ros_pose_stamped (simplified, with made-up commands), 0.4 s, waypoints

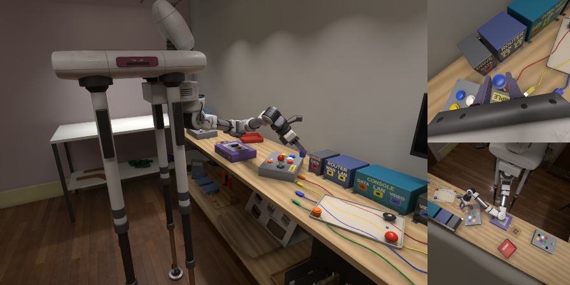R 662 -306 143, 59 -34 -73, -50 -87 0, 31. Base. Camera -168 -1051 525, 42 85 -31, 89 -45 -3
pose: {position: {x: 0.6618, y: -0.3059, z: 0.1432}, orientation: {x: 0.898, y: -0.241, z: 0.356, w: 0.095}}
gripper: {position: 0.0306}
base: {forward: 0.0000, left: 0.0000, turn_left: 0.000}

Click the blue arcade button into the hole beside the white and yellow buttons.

pose: {position: {x: 0.6849, y: -0.1508, z: 0.1430}, orientation: {x: 0.919, y: -0.137, z: 0.366, w: 0.053}}
gripper: {position: 0.0001}
base: {forward: 0.0001, left: 0.0000, turn_left: 0.000}
